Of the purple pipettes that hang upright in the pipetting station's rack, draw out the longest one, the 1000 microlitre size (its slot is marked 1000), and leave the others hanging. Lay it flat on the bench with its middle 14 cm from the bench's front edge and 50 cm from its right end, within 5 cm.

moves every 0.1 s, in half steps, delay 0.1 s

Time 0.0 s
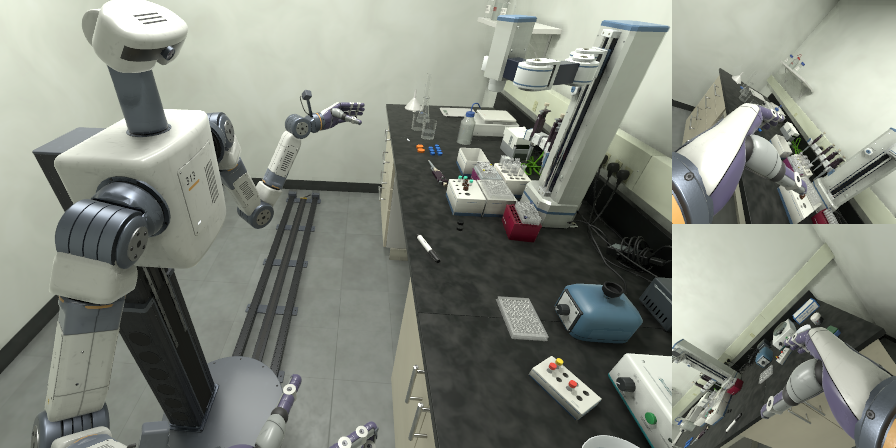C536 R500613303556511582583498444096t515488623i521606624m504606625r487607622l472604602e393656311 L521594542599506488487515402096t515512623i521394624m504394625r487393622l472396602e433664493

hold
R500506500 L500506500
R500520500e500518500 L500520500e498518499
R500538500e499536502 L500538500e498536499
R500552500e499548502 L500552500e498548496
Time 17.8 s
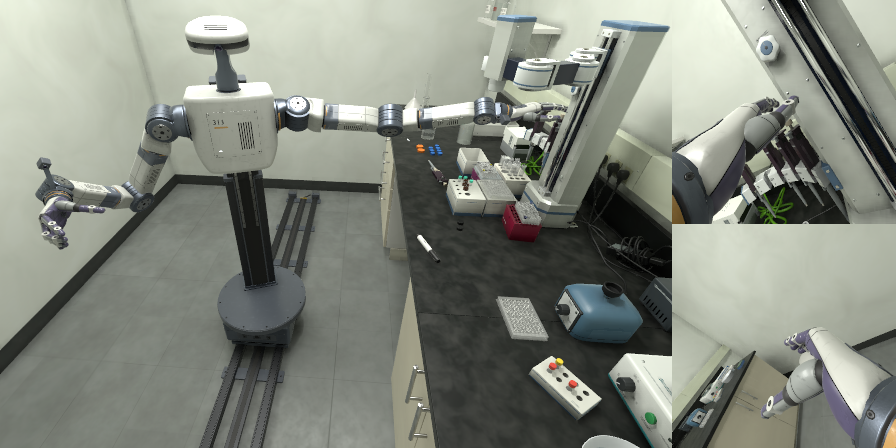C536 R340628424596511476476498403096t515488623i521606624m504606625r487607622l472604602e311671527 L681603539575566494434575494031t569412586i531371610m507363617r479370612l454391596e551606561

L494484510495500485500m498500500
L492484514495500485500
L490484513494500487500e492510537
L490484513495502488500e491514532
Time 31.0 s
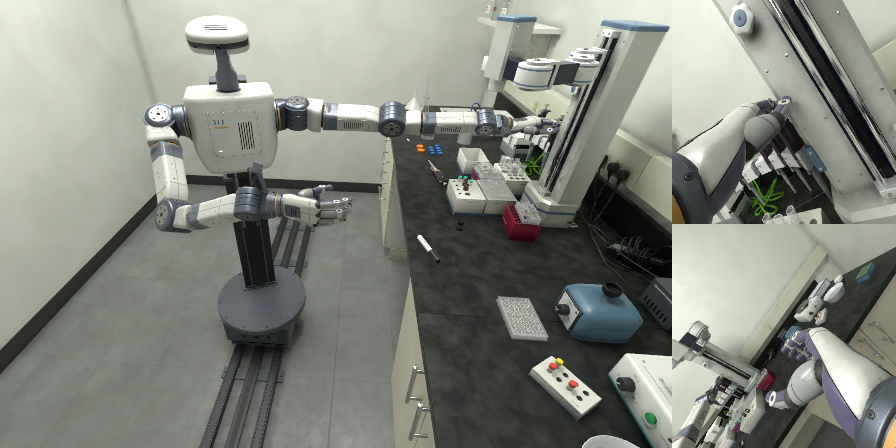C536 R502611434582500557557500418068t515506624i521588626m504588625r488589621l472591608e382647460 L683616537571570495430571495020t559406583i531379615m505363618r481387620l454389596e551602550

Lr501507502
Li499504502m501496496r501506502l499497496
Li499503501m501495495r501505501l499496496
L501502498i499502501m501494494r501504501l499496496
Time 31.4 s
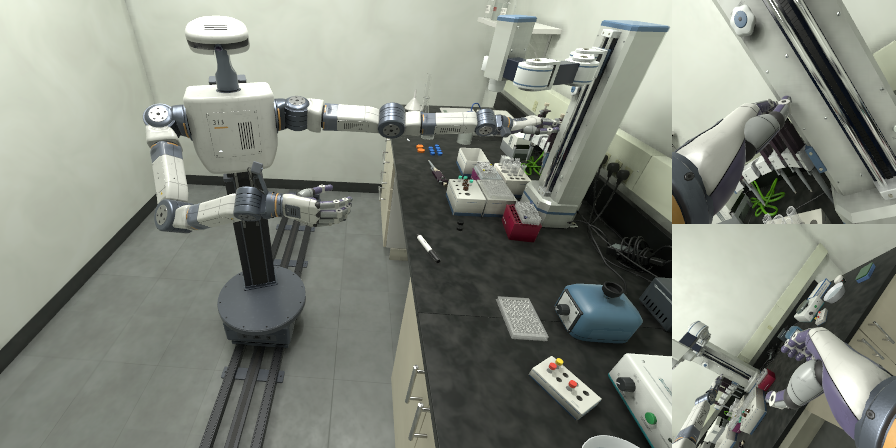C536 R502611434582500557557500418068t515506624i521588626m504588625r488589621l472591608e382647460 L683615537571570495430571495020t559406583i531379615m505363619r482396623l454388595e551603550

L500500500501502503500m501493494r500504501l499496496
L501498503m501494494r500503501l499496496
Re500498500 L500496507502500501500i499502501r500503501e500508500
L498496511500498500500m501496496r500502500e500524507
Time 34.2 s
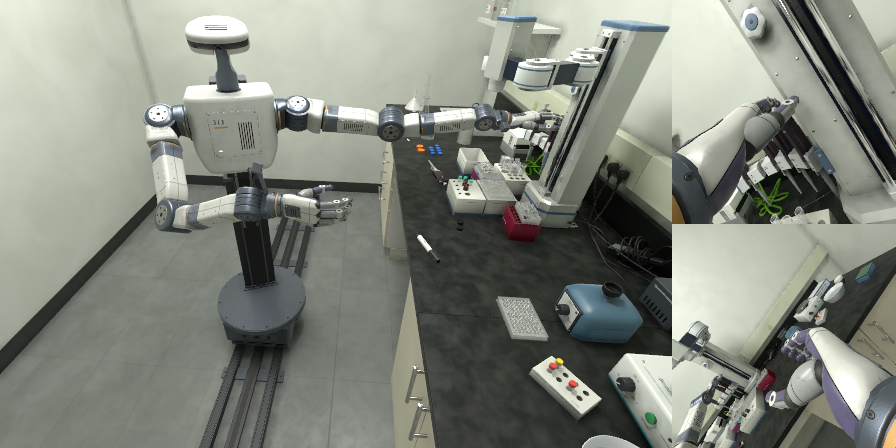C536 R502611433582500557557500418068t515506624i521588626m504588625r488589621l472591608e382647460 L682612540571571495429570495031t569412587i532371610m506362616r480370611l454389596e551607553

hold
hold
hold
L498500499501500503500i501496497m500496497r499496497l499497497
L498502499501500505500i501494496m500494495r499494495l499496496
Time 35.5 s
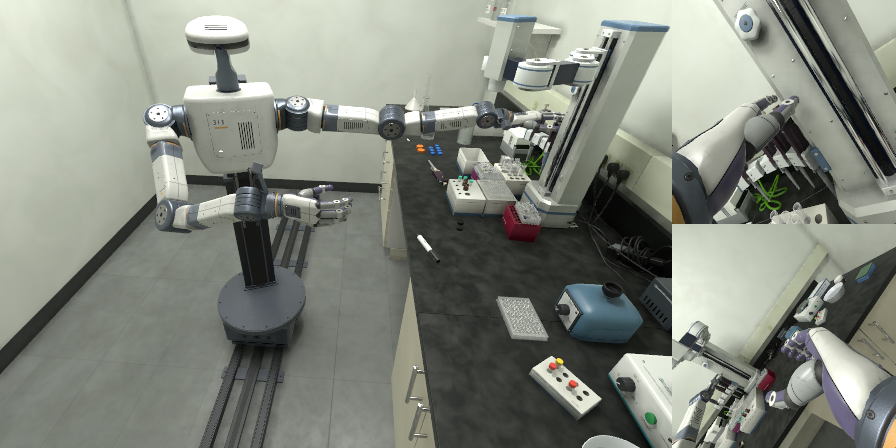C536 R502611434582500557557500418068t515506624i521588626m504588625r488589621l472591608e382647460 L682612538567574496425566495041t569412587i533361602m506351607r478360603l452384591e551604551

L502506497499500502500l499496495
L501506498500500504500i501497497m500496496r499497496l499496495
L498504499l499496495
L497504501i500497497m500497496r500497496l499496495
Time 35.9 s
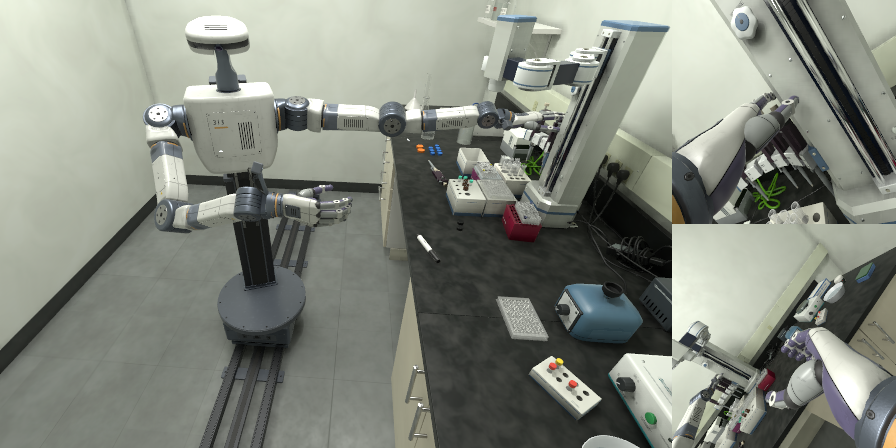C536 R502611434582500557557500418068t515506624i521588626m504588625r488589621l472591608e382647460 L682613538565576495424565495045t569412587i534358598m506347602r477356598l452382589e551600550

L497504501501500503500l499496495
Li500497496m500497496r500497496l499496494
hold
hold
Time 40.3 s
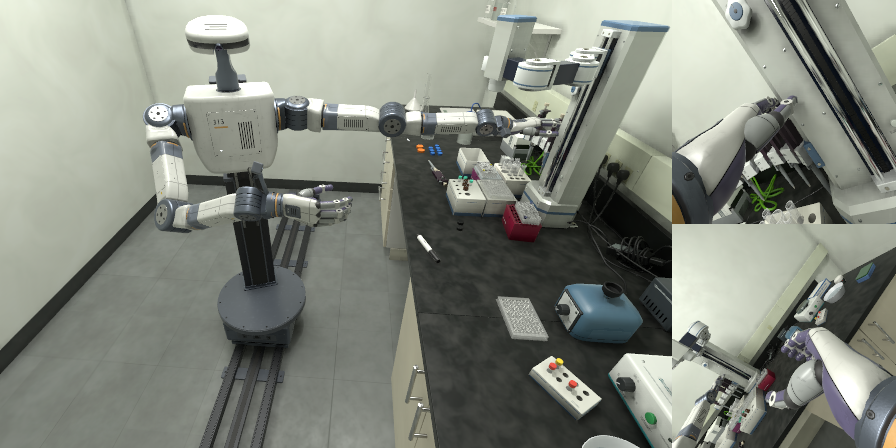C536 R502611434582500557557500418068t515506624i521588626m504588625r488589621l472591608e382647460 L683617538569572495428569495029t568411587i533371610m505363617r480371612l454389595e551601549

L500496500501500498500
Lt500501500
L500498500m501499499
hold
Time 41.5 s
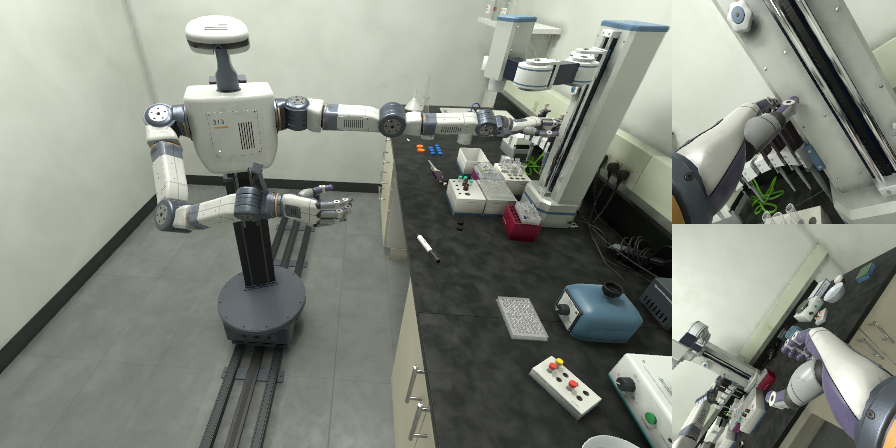C536 R502611434582500557557500418068t515506624i521588626m504588625r488589621l472591608e382647460 L683616537570571495429570495031t569413587i532371610m505362616r480371611l455391596e551602550

L495492509
L492492509
L493494508
L494494503
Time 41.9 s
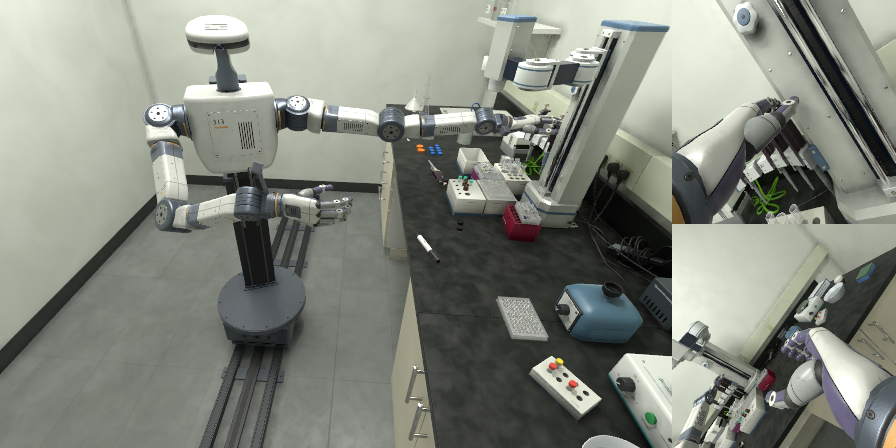C536 R502611434582500557557500418068t515506624i521588626m504588625r488589621l472591608e382647460 L682615539570571495429570495031t569413587i532371610m505362616r480371611l455391596e550609553

Li498500500
Lm502500500
L500498500
hold
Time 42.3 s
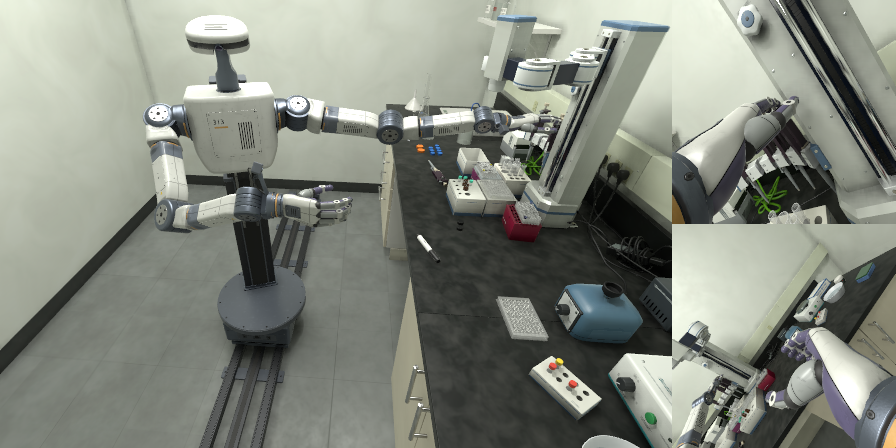C536 R502611433582500557557500418068t515506624i521588626m504588625r488589621l472591608e382647460 L682614539570571495429570495031t569413587i532371610m505363617r480371611l455391596e550610554

Lm503499499
hold
hold
L497498501
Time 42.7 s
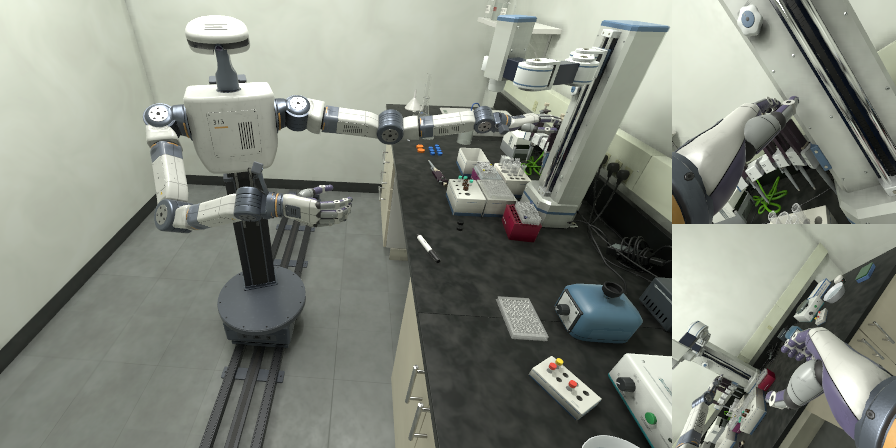C536 R502611434582500557557500418068t515506624i521588626m504588625r488589621l472591608e382647460 L682614539570571495429570495031t569413587i532372610m506363616r480371611l455391596e550610554

L496496502
L497496501
L497496501
L495498497
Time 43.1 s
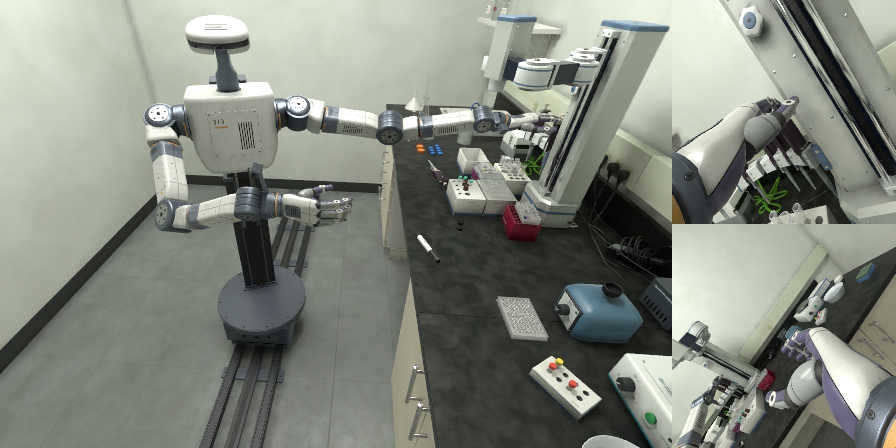C536 R502611434582500557557500418068t515506624i521588626m504588625r488589621l472591608e382647460 L681614539570571495429570495031t569413587i532372610m506363616r480371611l455391596e550611555

L496498495
L496498495500500500500
hold
L500498500
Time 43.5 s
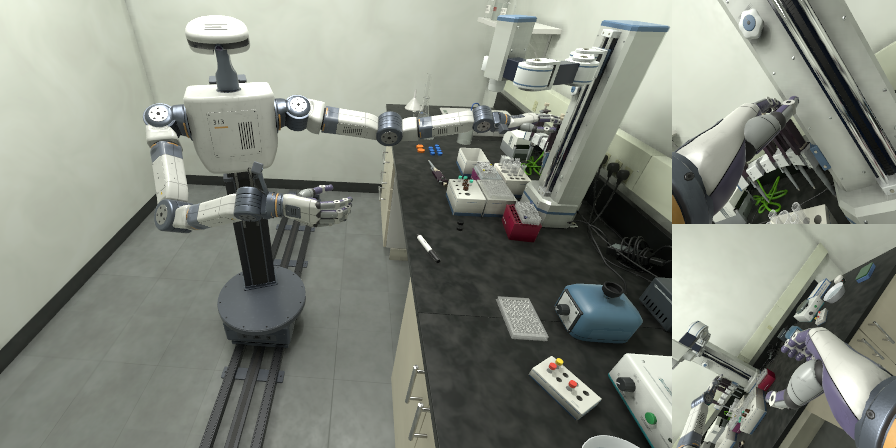C536 R502611434582500557557500418068t515506624i521588626m504588625r488589621l472591608e382647460 L681613539570571495429570495031t569413587i532372610m506362616r480371611l455391596e550612556

L502498504
L502498504
L502496504m502499500
L502498504
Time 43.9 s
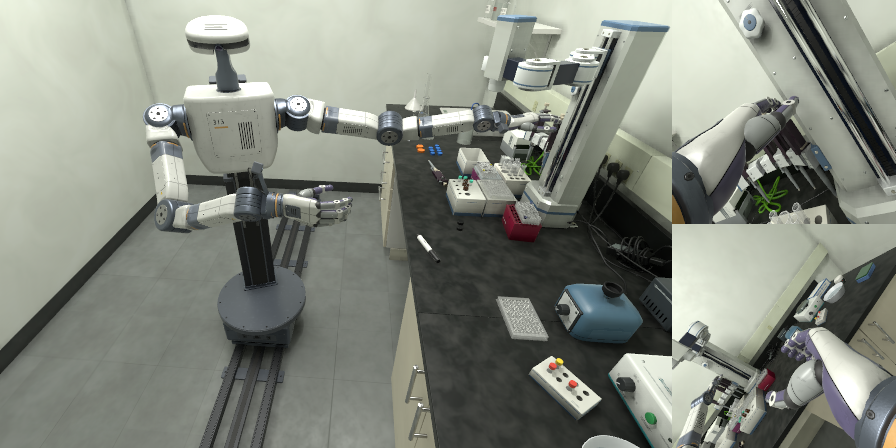C536 R502611434582500557557500418068t515506624i521588626m504588625r488589621l472591608e382647460 L681613539570571495429570495031t569413587i532372610m506362616r480371611l455391596e550611555

L504498505
L504498505m502500500
hold
L500498500i497499500
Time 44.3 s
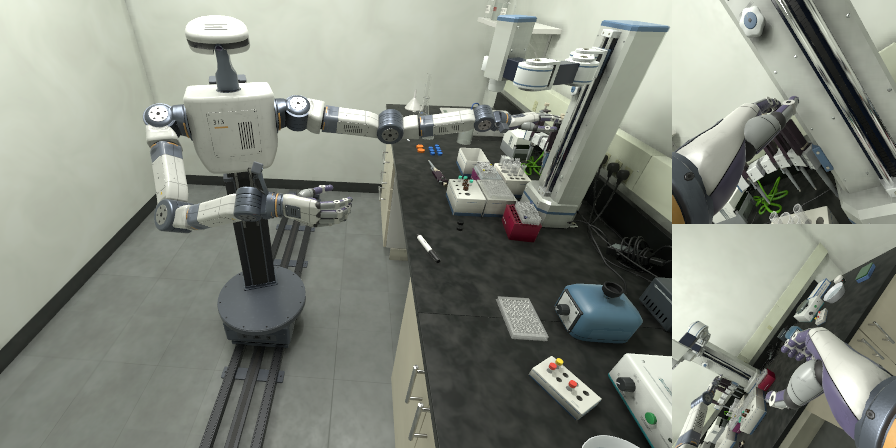C536 R502611433582500557557500418068t515506624i521588626m504588625r488589621l472591608e382647460 L682613540570571495429570495031t569413587i532372611m506362617r480371611l455391596e550609554

L497498498
hold
L497496498i497499499m502500499
hold
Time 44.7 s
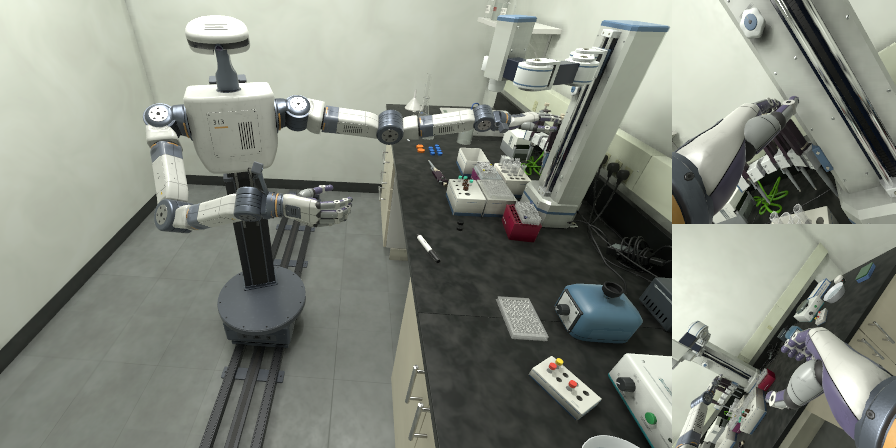C536 R503611434582500557557500418068t515506624i521588626m504588625r488589621l472591608e382647460 L681613539570571495429570495031t569413587i532372611m505363617r480371611l455391596e550611555

hold
Li498498499
hold
hold
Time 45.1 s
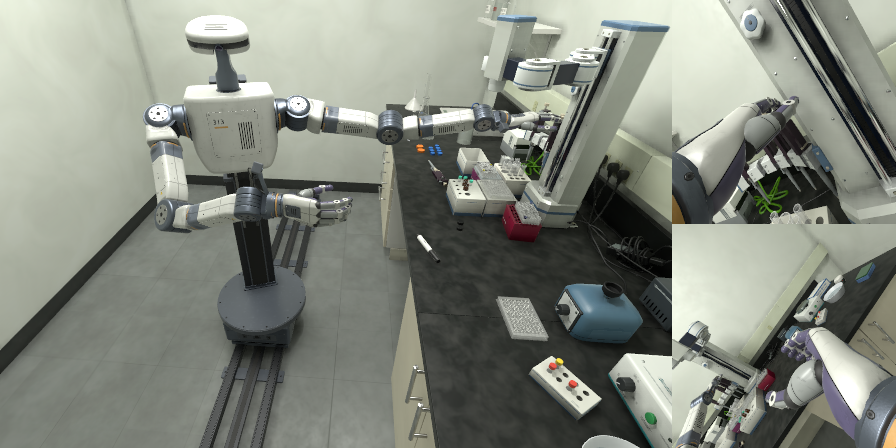C536 R502611434582500557557500418068t515506624i521588626m504588625r488589621l472591608e382647460 L681613539570571495429570495031t569413587i532371610m505363616r480371611l455391596e550611555

hold
L498488499m503499500
L498478499i498499499
L500472500
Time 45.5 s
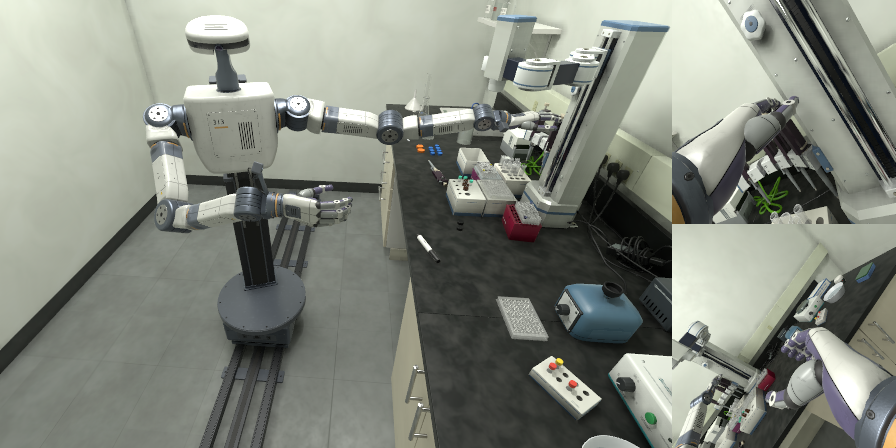C536 R503611434582500557557500418068t515506624i521588626m504588625r488589621l472591608e382647460 L681611539570571495429570495031t569413587i532371610m505362616r480371611l455391596e550610555

L499472502501500498500
L499470502500500496500
L498468503498500492500
L499472506495500488500
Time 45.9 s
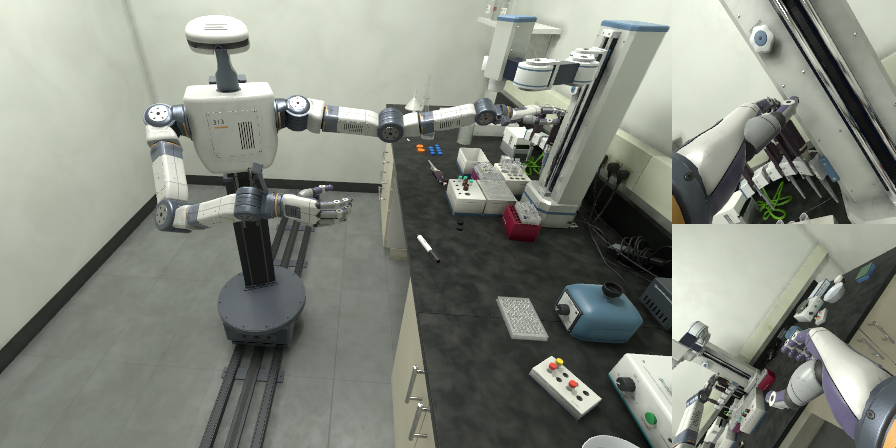C536 R502611433582500557557500418068t515506624i521588626m504588625r488589621l472591608e382647460 L681605539572569495431572495031t569413587i532372610m505362616r480371611l455391596e550609555

L498476508495500485500
L495480509495500485500
L491480511495500485500m503500500
L488480516495500485500
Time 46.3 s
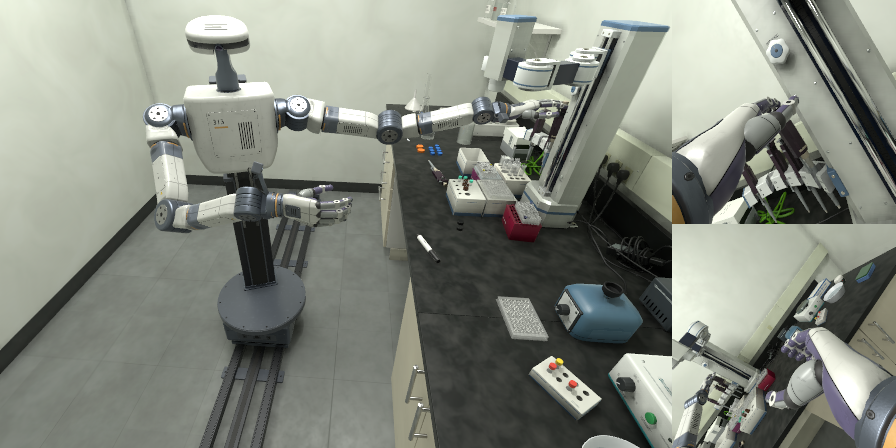C536 R502611434582500557557500418068t515506624i521588626m504588625r488589621l472591608e382647460 L681601541578562492438578492031t569413587i532372610m505362617r480371611l455391596e550613559

L483480520494500483500
L473480526494502478500m503501499
L459480529494504478500
L434484526494506483500e466592533
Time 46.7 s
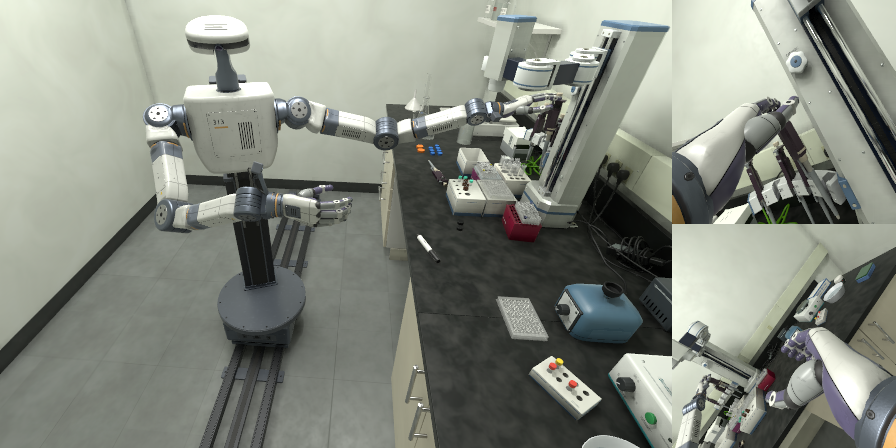C536 R502611433582500557557500418068t515506624i521588626m504588625r488589621l472591608e382647460 L676596545585551489448585490030t569413587i532372610m506363616r480371611l455391596e547623565

L410492519495508488500m503499500e456604535
L391500512498510492500
L383500505499512495500
L379502500498514496500
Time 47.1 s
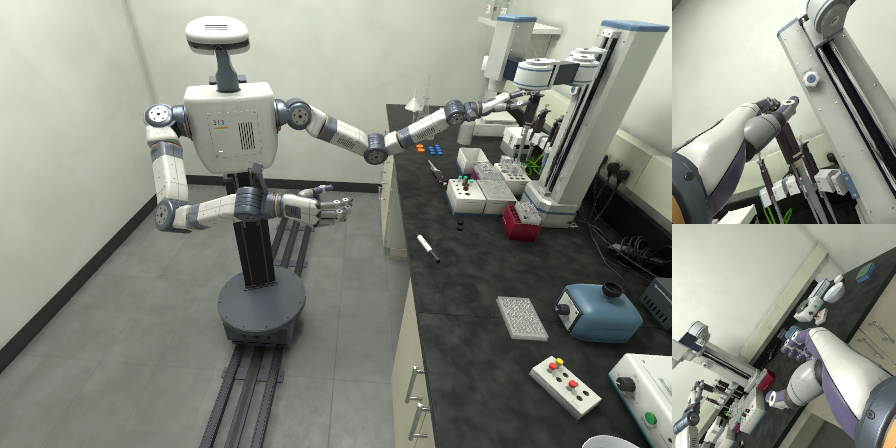C536 R502611433582500557557500418068t515506624i521588626m504588625r488589621l472591608e382647459 L657595548588544482454588491031t569413587i532372610m506363616r480371611l455391596e538643572

L379504493498518496500
L382506483499522497500
L386508472500526500500i499499499
L391512461500532500500e445530558
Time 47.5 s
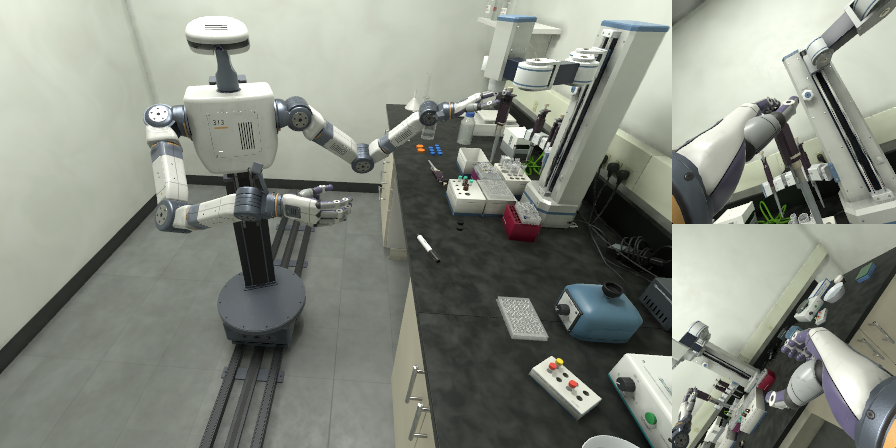C536 R502611434582500557557500418068t515506624i521588626m504588625r488589621l472591608e382647459 L634596545586542471455589496031t569413587i532371610m506363617r480371611l455391596e526655581

L393514453499536502500e444522562
L393514448499536502500e448514560
L394514447499536502500e451512555
L400516441502538501500i498499500e457506549
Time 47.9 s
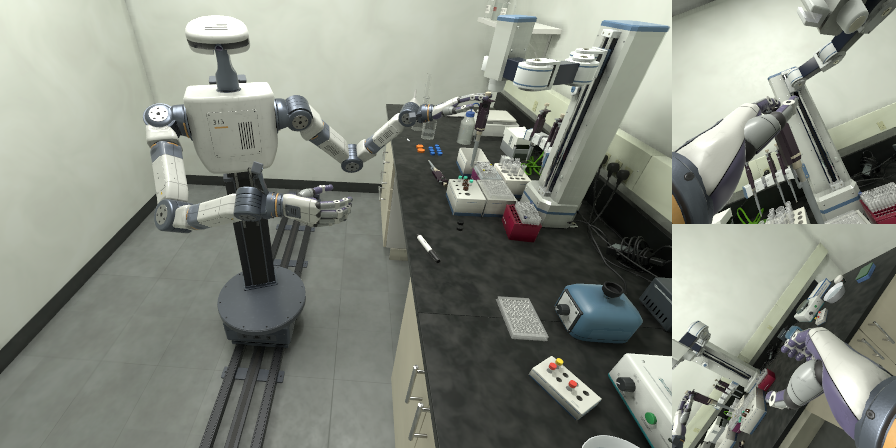C536 R502611434582500557557500418068t515506624i521588626m504588625r488589621l472591608e382647460 L613598536577542452455589506031t569413587i532372610m506363617r480371611l455391596e516658592

L404516434502538501500e463500543
L412514425499538502500m502499500e474494536
L416516418499540502500e483492529
L419516413499540502500e492488525
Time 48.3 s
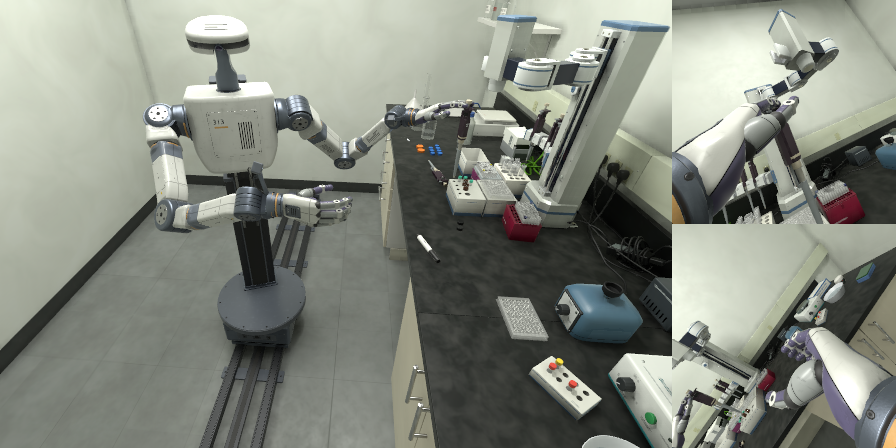C536 R502611434582500557557500418068t515506624i521588626m504588625r488589621l472591608e382647460 L594601522563542435458589517031t569413587i532372610m506362617r480371611l455391596e510658600

L421516414499538502500
L422516412499538502500
L424514416500538500500m501499499
L423514417500538500500i497499500
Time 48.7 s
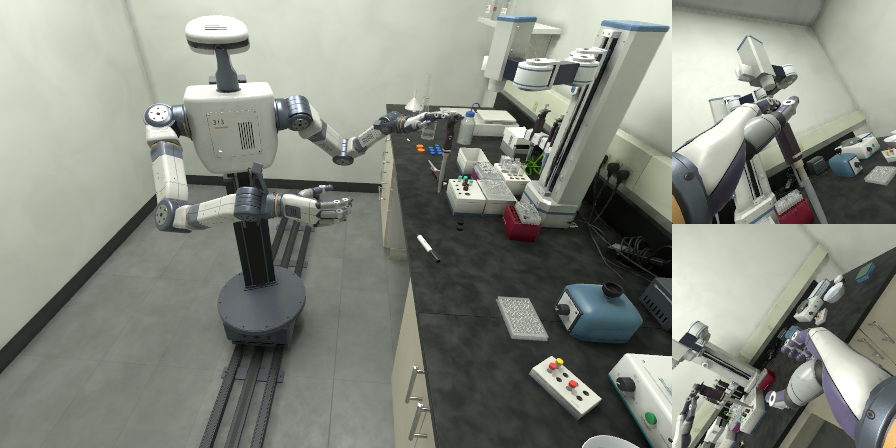C536 R502611434582500557557500418068t515506624i521588626m504588625r488589621l472591608e382647460 L578604505545543422463589527031t569413587i532372610m506362617r480371611l455391596e510655603

L426512421500536500500
L426512421499536502500
L428510422500536500500i498499499m502500499
L429510423500536500500
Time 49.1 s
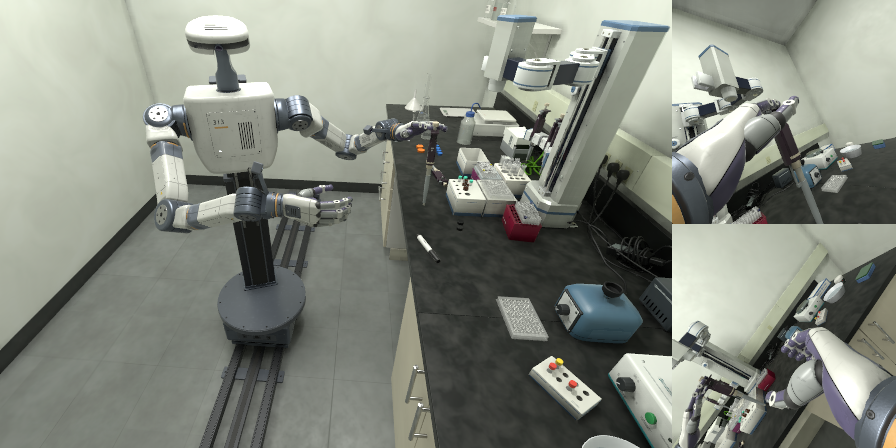C536 R502611434582500557557500418068t515506624i521588626m504588625r488589621l472591608e382647460 L563606489525543413470589535031t569413587i531371611m505363617r480371611l455391596e516649605

L431510424500536500500
L431510424499536502500
L431510424499536502500i499499499e560432485
L434510431500532500500m503499499e547470463
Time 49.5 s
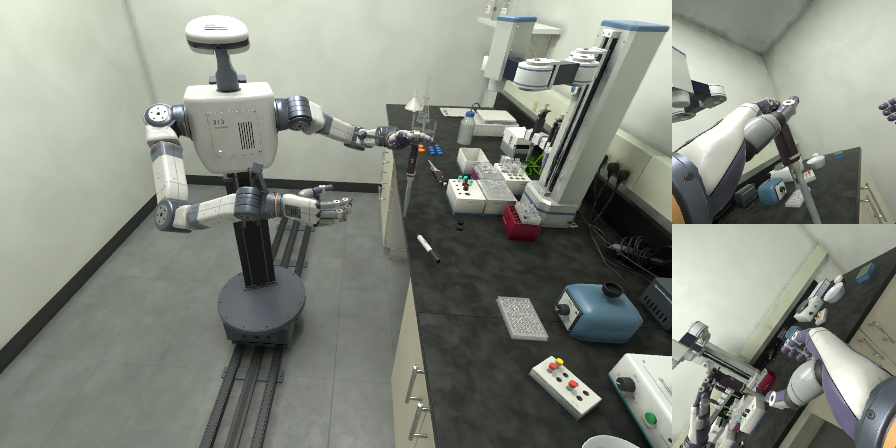C536 R502611434582500557557500418068t515506624i521588626m504588625r488589621l472591608e382647460 L548608474503543410479589541031t569413587i531371610m505363616r480371611l455391596e526637603

L438508436500530500500e533510445
L439506445498528499500m503498499e520534440
L438504452498528499500e513536443
L438504459500526500500e509532445
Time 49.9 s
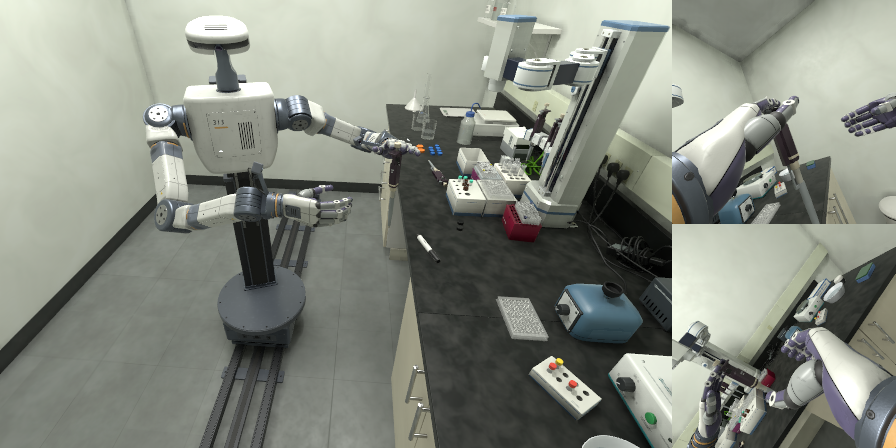C536 R503611433582500557557500418068t515506624i521588626m504588625r488589621l472591608e382647460 L536610463486543411488589544031t569413587i532371610m506362616r480371611l455391596e531640593

L438502459500524500500i498500500e509528445
L440504460500524500500m502500500e509524445
L442504461499524502500e509522445
L450504466499522502500e506518450
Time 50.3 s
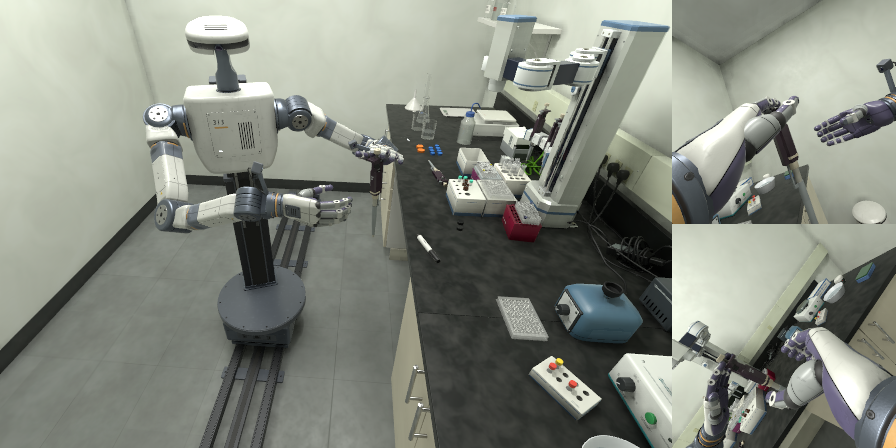C536 R502611434582500557557500418068t515506624i521588626m504588625r488589621l472591608e382647460 L524611456472543414495589546031t569413587i532372610m506362616r480371611l455391596e533645582

L459504471500518500500
L475502483
hold
Li498499500
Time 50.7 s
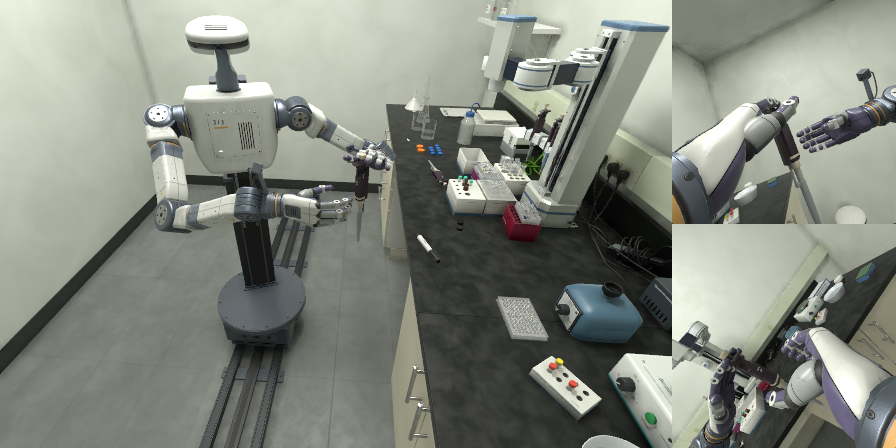C536 R502611433582500557557500418068t515506624i521588626m504588625r488589621l472591608e382647460 L518612452465543417499589546031t569413587i532372610m506363617r480371611l455391596e534646577

hold
hold
hold
hold
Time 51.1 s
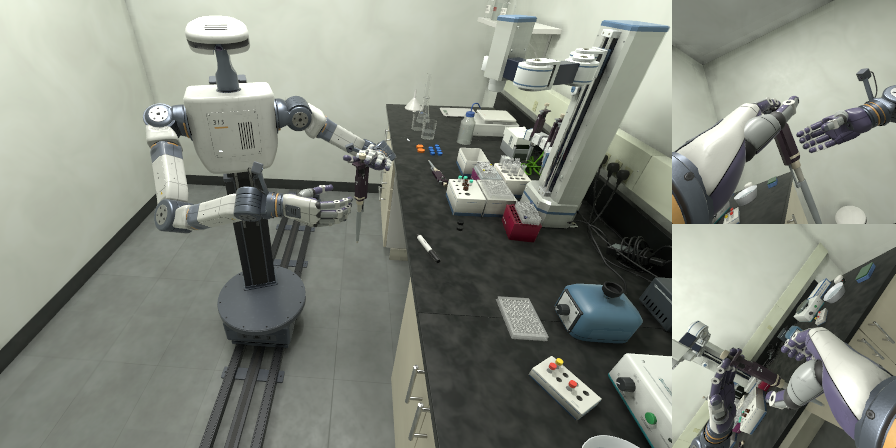C536 R502611433582500557557500418068t515506624i521588626m504588625r488589621l472591608e382647460 L518612452465543417499589546031t569413587i532371611m506363617r480371611l455391596e534646577

hold
hold
R511500509t500502500i500497500m500498500r500497500l500498501 Lm501499499
R523498516t500504500i500498500m500499500r500494500l500494501e509486493
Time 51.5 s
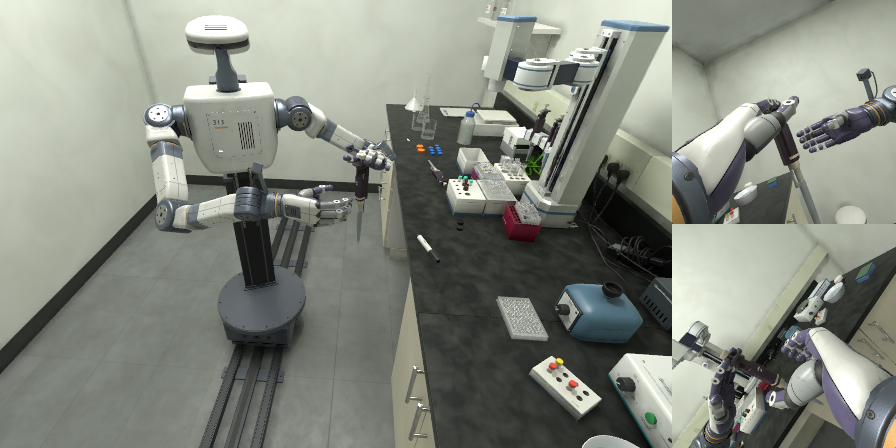C536 R503611434582500557557500418067t515506624i521588626m504588625r488588621l472591608e382647460 L518612452465543417499589546031t569413587i532371611m506363616r480371611l455391596e534646577

R536498526i500496500m500496500r500496500e510476487
R540498526498500499500t500504500i500496500m500495500r500495500l500495500e510470483
R539500528t500504500i500496500m500495500r500496500l500497500e514470485 Li499500500m502499500
R537498524t500504500i500496500m500495500r500495500l500496500e514470488
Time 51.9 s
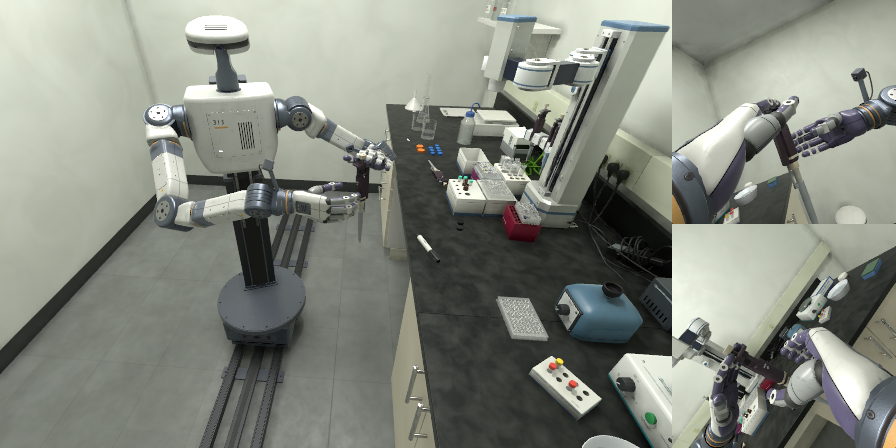C536 R510611439582500557557500418057t515511624i521583626m504583625r488582622l472583609e384642457 L518612452465543417499589546031t569413587i531371611m505362616r480371611l455391596e534646577

R531498523499500502500t500504500i500495500m500495500r500496500e513474489
R527500521t500504500i500495500m500495500r500495500l500496500e514478492
R525502517t500504500i500495500m500496500l500497500e512482495 Li499499499m502499499
R521500515t500504500m500497500e511484497
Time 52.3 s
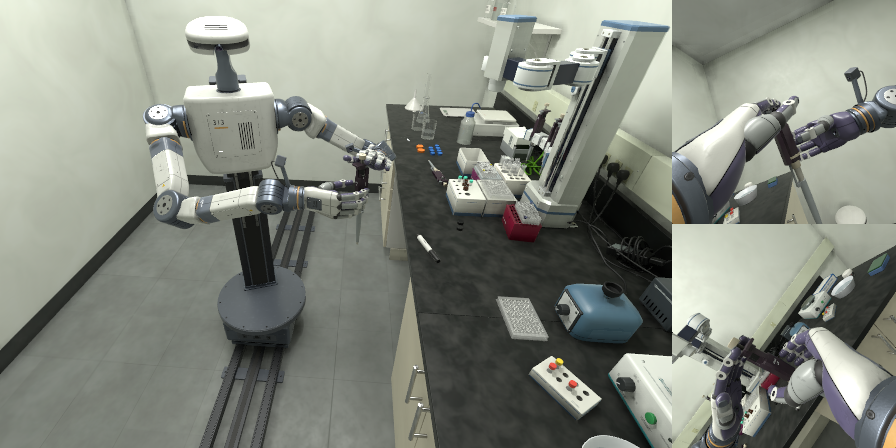C536 R516611443582501557557500418047t515515624i521577626m504577625r488576622l472579609e387638455 L518612452465543417499589546031t569413587i532372611m505363617r480371611l455391596e534646577

R513500510t500504500i500497500e508490498
Rt500502500i500499500e503496499
Lm502499499
Rt500505500i500494500m500495500r500495500l500495500
R500500500
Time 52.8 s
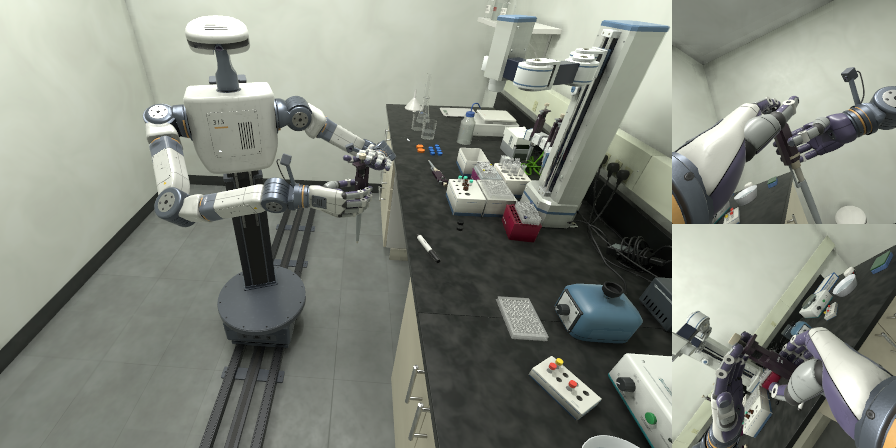C536 R518611444582501557557500418041t515519624i521575626m504575625r488576622l472578609e388636455 L518612452465543417499589546031t569413587i532372610m506362617r480371611l455391596e534646577

Rt500505500i500494500m500495500r500495500l500496500
Rt500505500i500494500m500495500r500495500l500495500
Rt500504500i500494500m500495500r499495500l500495500
Rt500505500i500494500m500495500r499495500l500495500
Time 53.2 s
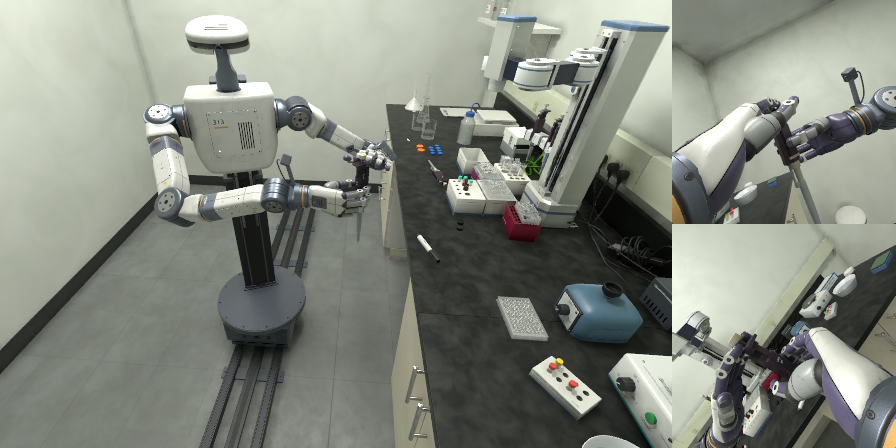C536 R518611444582501557557500418027t515525625i521566626m504568625r488568622l472571609e388636455 L518612452465543417499589546031t569413587i532372610m506362617r480371611l455391596e534646577

Rt500505500i500494500m500495500r500495500l500495500
Rt500505500i500494500m500495500r500495500l500495500
Rt500502500i500498500m500495500r500495500l500494500
Rt500500499m500495500r500495500l500494500
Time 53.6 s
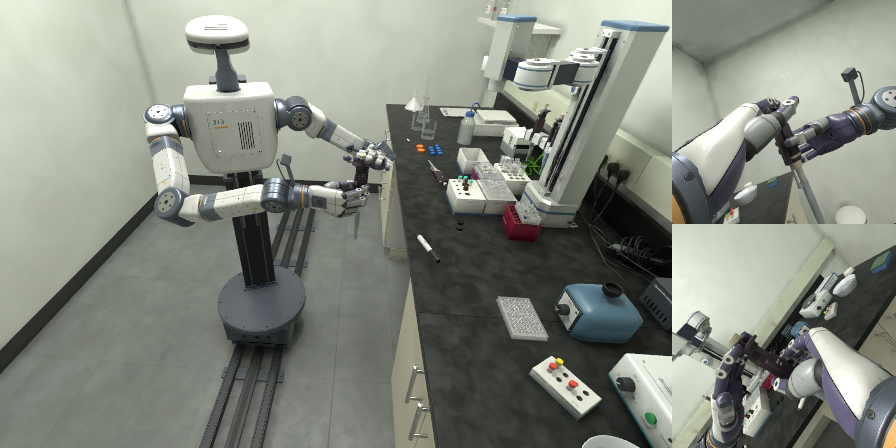C536 R518611444582501557557500418018t515529625i521561626m504562626r487562622l472565609e388636455 L518612452465543417499589546031t569413587i532371610m506363617r480371611l455391596e534646577

Rt500506498i500495498m500499499r500493500l500492500
Rt501515496i500491497m500499498r500499500
Rt502523493i500488496m500498498r500498499
Rt502524493m500497499r501496498 Li499500501
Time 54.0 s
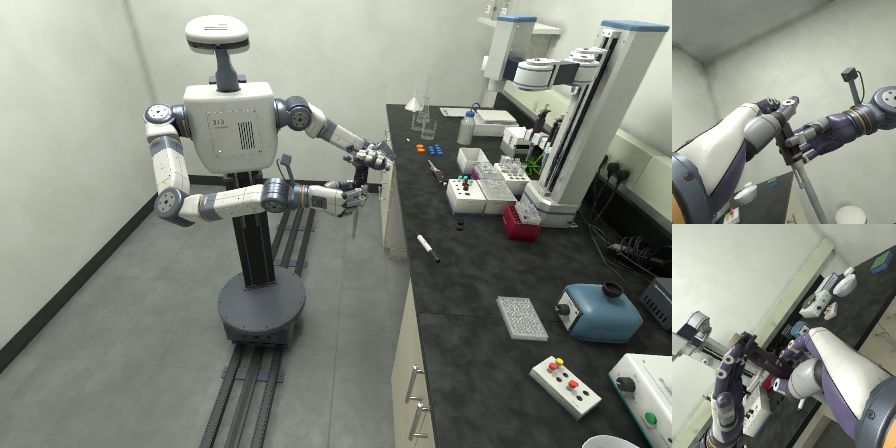C536 R518611444582501557557500418015t515529624i521559625m504560625r487560622l472557609e388636455 L518612452465543417499589546031t569413587i532371610m506363617r480371611l455391596e534646577

Rt502521494m500496499
Rr501496499l501498499 Lm502498498
Rt501520493i499489496
hold
